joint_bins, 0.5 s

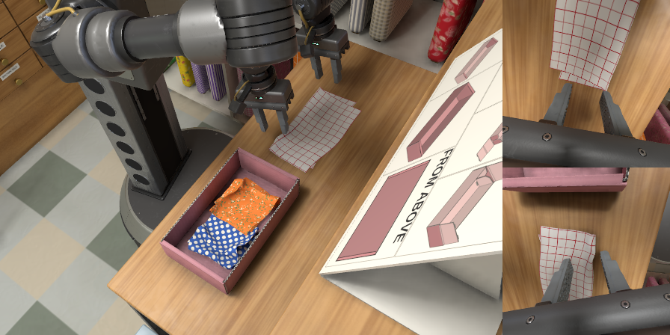R joints 111 2 -117 135 -67 -10 126, 381 -101 67, 21 -6 -98, -98 -4 -21, 40. L joints 108 10 -113 123 -66 -9 98, 450 78 78, 23 -5 -97, -95 21 -23, 40. Torso joints 627. Base. Camera 648 -710 887, -27 49 -83, 92 38 -8

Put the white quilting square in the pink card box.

129 132 129 114 134 138 64 113 130 129 126 96 133 146 97 114 128 128 128 128
